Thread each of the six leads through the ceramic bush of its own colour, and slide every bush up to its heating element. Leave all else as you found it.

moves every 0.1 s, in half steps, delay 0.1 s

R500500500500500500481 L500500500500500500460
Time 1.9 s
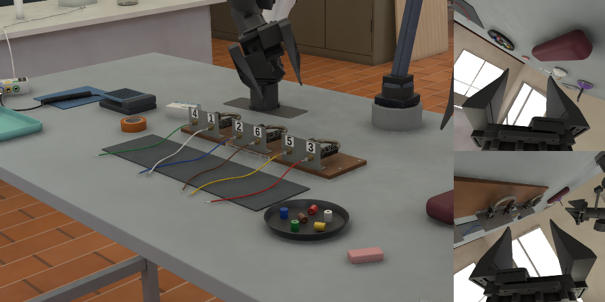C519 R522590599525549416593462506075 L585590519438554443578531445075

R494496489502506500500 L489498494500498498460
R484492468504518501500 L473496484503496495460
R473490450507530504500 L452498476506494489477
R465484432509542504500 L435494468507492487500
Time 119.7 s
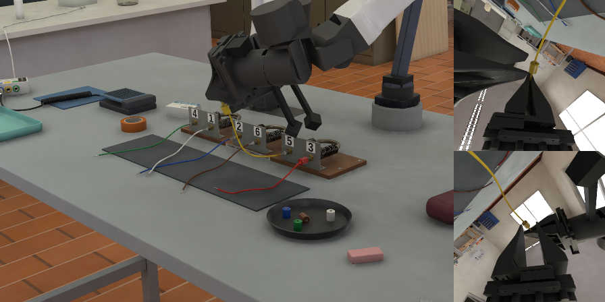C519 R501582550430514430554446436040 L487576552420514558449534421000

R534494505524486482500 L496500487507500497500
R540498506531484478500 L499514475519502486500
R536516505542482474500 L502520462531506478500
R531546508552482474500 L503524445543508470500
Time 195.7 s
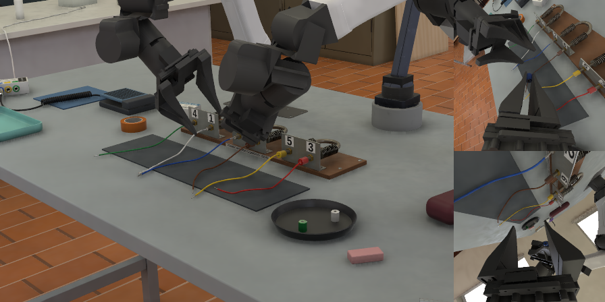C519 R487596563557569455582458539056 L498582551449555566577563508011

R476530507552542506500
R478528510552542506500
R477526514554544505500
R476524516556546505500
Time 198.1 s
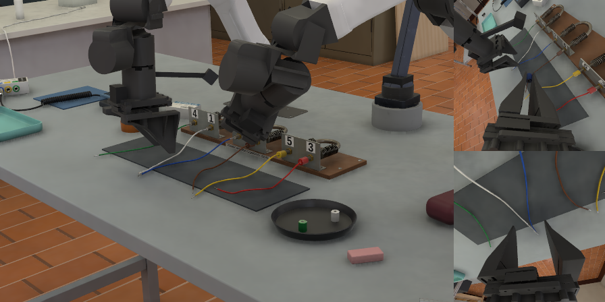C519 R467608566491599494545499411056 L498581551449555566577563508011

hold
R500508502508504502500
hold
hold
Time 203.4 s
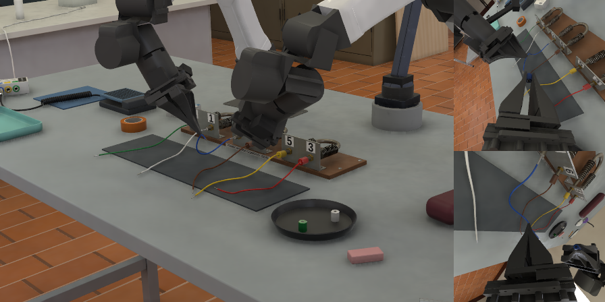C519 R485600564545581464588453506000 L501581548446551567576564512011

R522460482440454496500 L493470513500500510500
R528462491444454493500 L493472515
R536464503449456490500 L494476517498500508500
R536466503451456488500 L494480517
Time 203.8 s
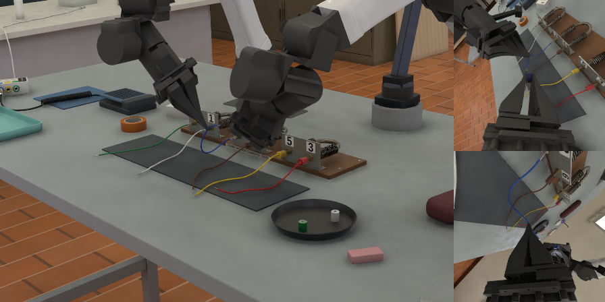C519 R488598563556571458583455533000 L500581548445550567575565513011

R534470503453458489500 L493484515497500505500
R529478500458462487500 L493484513
R525488499466466487500 L492484511495498505500
R518494500
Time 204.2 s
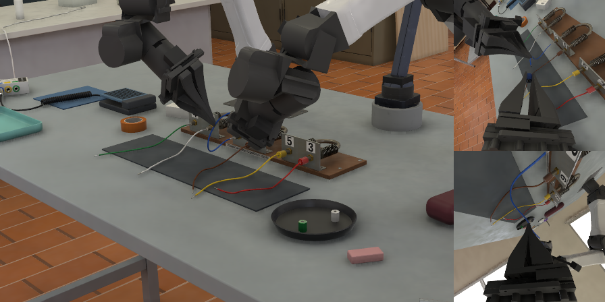C519 R491595562566561456574461555000 L500582549446550567575565513011

R512500500486484489500
hold
hold
hold
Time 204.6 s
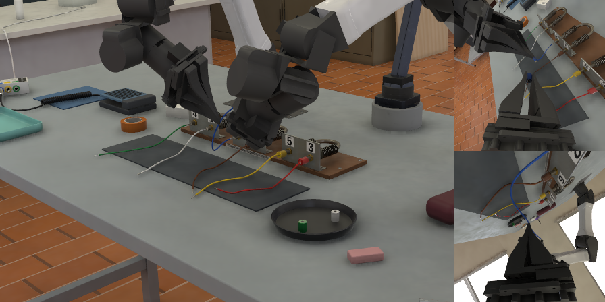C519 R493595563570557457569462562000 L499582549445550567575565513011

hold
hold
hold
hold
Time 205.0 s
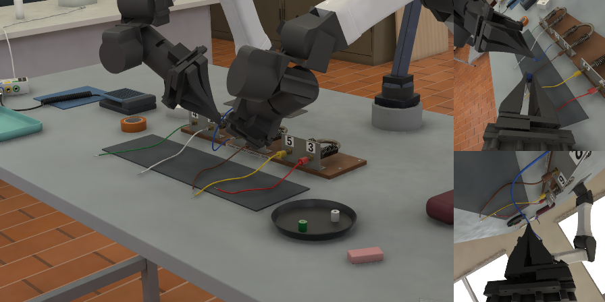C519 R493595562570556457568463563000 L499582549445550567575565513011

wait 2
R490500490504508499500 L497486505494500507500
R483500484508516502500 L495486503494502509500
R480502480512522500500 L496486501
R478502477514526501500 L496488501
R477502475516528499500
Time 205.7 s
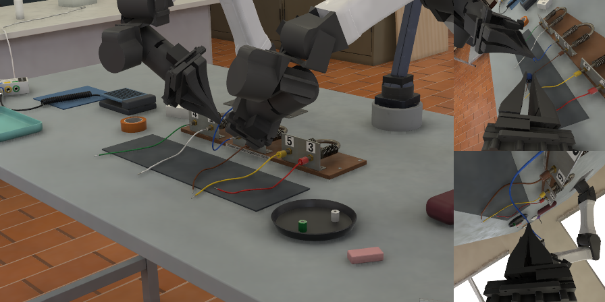C519 R493595562569557455571459557000 L499582549445550567575565513011

R478502477516530499500 L496486501492502509500
R480502480
R483502482508518502500
hold
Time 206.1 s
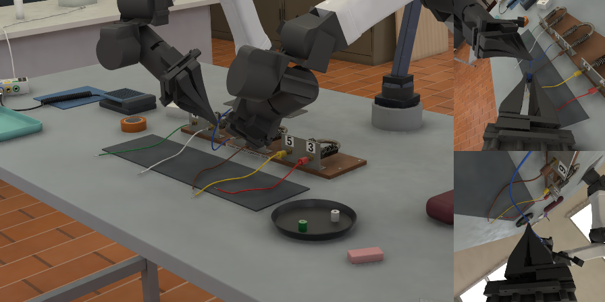C519 R491595560565559452576454546000 L499582549445550567575565512011

hold
hold
hold
hold
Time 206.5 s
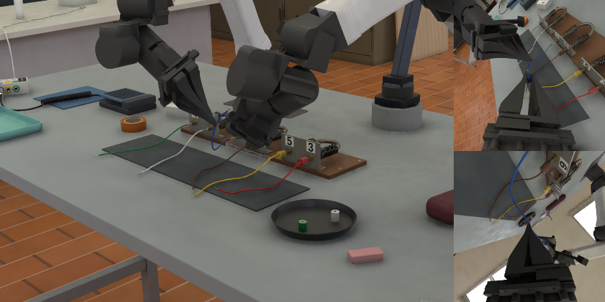C519 R491595559564559452576453544000 L499582549445550567575566512011

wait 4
R493502486501504506500 L495494495491500504500
R498504479504508509500 L494502491487498502500
R499506473508512512500 L492506488486496499500
R498508471510514512500 L491508486486494499500
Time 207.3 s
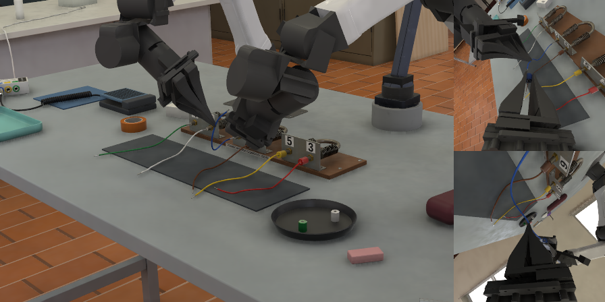C519 R491596559563561452578452541000 L499583549445551566575565512011

L492506488
hold
L493498493491498502500
hold
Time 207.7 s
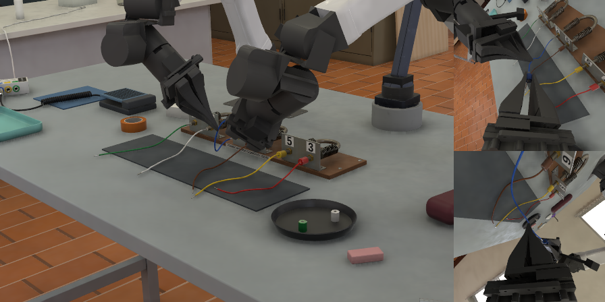C519 R492597557560564452580452537000 L499584548445554564575565511011

hold
hold
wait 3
R498492489496502499500 L493492496500496498500
R504486491497502495500 L491490496505492495500
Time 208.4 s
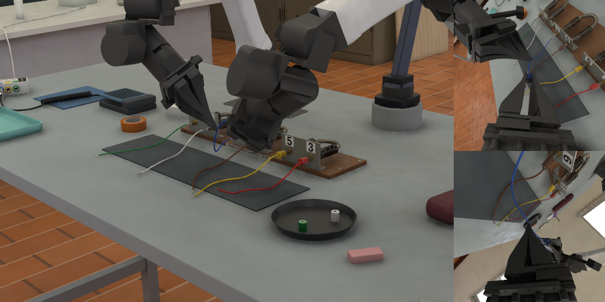C519 R492597557560564452580452536000 L499584548445554563576565511011

R506484491495502493500 L491488496506490493500
hold
L493490496
hold
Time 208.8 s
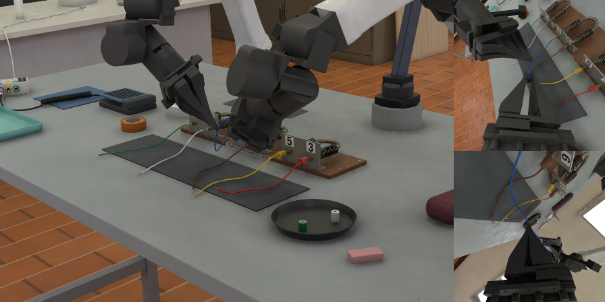C519 R492596557560564452580451535000 L498584548445554563577562515011

R504488491
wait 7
R506484491491496496500
R508480489487494495500 L496492497498498502500
R508480489487492495500
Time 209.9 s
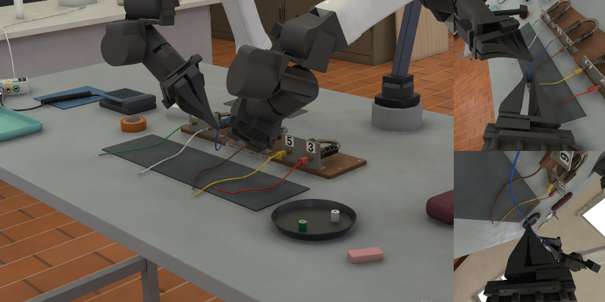C519 R493596557561563452579450536000 L498584548445554563577561515011

hold
hold
hold
hold
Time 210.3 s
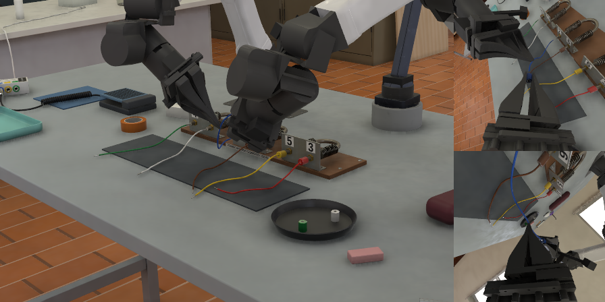C519 R493595556563561451578451539000 L498584548444554563577561515011

hold
hold
hold
R511478494496502489500 L499484504501504506500
R518472493500506482500 L500478508504508511500
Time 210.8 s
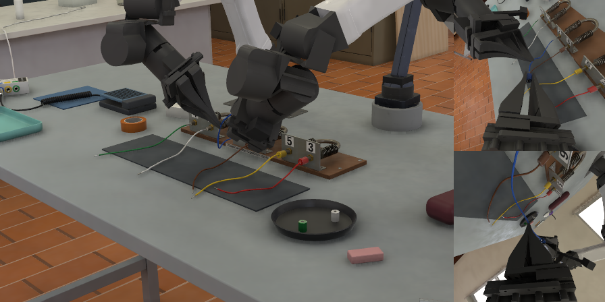C519 R493595556563560451578451539000 L498584548444554563577561515011

R520470494500506480500 L502476509
L502476509504508511500
hold
L499482506502506509500
